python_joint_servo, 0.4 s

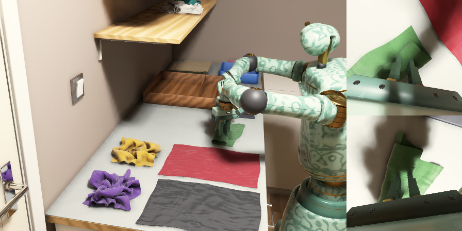R joints 107 22 -92 102 125 -107 -6, 496 -52 33, 1 0 -100, -86 -51 -1, 18. L joints 117 25 -104 103 127 -95 45, 503 83 32, 0 0 -100, 86 52 0, 18. Torso joints 194. Base. Camera 466 1579 740, 16 -91 -39, -98 -19 3
right.servo_j([1.868, 0.381, -1.603, 1.779, 2.175, -1.870, -0.113])
right.gripper.move(0.018)
left.servo_j([2.036, 0.442, -1.813, 1.799, 2.209, -1.655, 0.793])
left.gripper.move(0.018)
torso.move(0.194)
base.move(0.000, 0.000, 0.000)

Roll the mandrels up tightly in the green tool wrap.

right.servo_j([1.876, 0.386, -1.612, 1.828, 2.178, -1.862, -0.075])
left.servo_j([2.044, 0.455, -1.819, 1.850, 2.202, -1.645, 0.825])
